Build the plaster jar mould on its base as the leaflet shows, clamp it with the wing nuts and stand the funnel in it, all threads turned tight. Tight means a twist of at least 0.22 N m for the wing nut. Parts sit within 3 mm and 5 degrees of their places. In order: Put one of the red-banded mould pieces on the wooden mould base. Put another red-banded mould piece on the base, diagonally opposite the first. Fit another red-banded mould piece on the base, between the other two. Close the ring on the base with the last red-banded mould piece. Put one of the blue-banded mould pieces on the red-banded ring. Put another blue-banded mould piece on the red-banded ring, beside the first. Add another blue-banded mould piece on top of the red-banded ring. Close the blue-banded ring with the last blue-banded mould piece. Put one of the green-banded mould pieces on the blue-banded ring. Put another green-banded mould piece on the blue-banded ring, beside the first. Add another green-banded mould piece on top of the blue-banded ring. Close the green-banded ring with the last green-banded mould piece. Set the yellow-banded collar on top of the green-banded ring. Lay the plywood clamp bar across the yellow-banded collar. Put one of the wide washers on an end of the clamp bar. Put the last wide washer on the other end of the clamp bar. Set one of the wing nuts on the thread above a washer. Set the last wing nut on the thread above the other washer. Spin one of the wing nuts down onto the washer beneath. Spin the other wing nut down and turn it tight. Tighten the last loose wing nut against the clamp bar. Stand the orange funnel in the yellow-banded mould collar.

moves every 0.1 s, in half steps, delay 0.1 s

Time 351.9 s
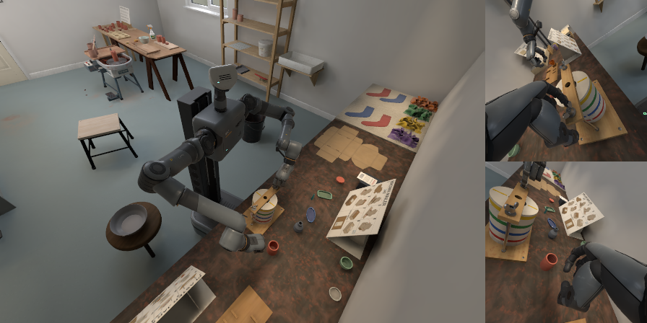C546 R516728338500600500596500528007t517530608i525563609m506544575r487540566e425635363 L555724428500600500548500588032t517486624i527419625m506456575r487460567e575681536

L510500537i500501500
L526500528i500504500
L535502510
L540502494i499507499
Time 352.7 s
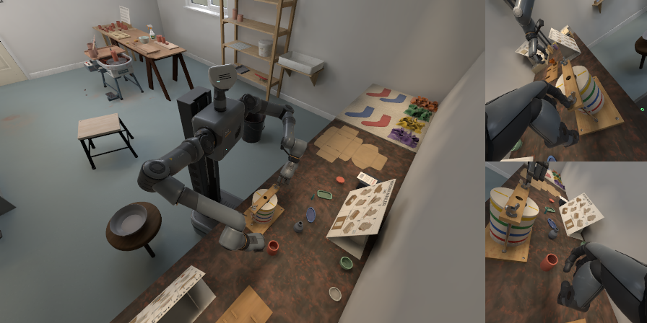C546 R516728339500600500596500528007t517530608i525563609m506544575r487540566e425635363 L562723430500600500549500587030t517486624i526425624m506456575r487460567e574679540

L470502475i500497501
L461504492i501494501
L460502510i501493501
L467504528i501494501
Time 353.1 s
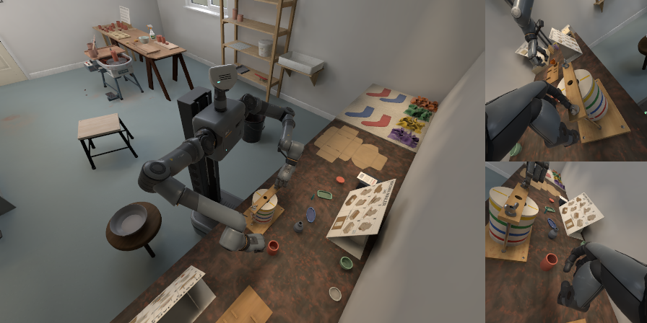C546 R517728339500600500596500528007t517530608i525563609m506544575r487540566e425635363 L557724426500600500548500588030t517486624i526423625m506456575r487460567e575681535

L484502537i500497500
L503500540e496484537
L522500530i500503500
L535500515i500505500
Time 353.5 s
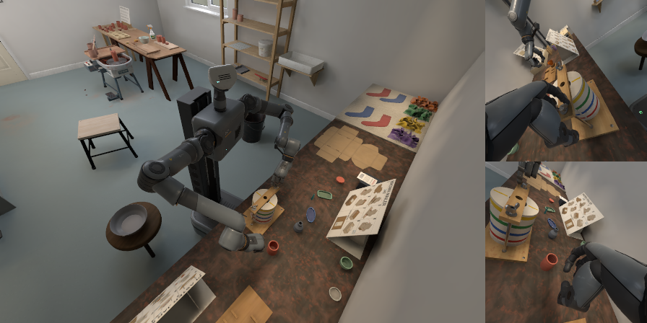C546 R516728339500600500596500528007t517530608i525563609m506544575r487540566e425635363 L555724434500600500548500588034t517486624i527415625m506456575r487460567e574680542

L539502496i499507500
L536502481i499508499
L527502467
L510500460
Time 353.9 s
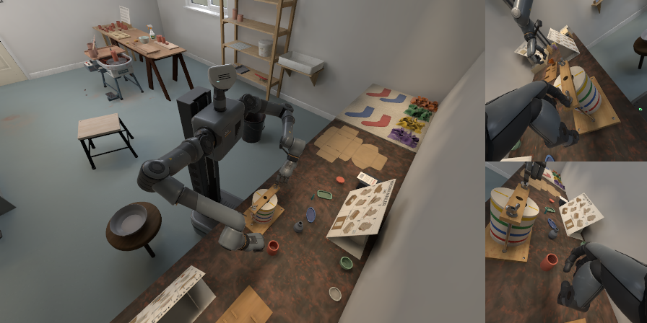C546 R516727339500600500596500528007t517530608i525563609m506544575r487540566e425635363 L562724433500600500549500587031t517486624i526423625m506456575r487460567e574679542

L504502472
Li500497501
Li500496501
Li501495501
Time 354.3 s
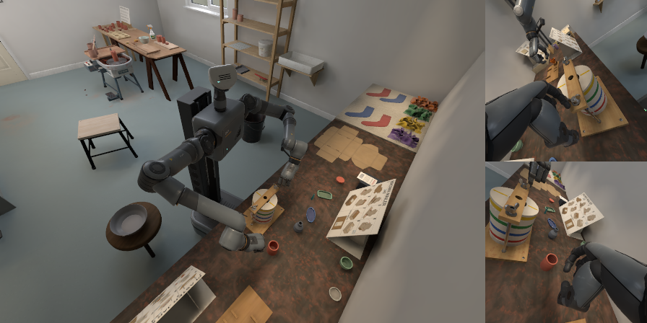C546 R516728339500600500596500528007t517530608i525563609m506544575r487540566e425635363 L563724428500600499548501587029t517486624i526425625m506456575r487460567e575679537

L499502497i501494501
L500498500
L502490505i501495500
L500476504i500496500
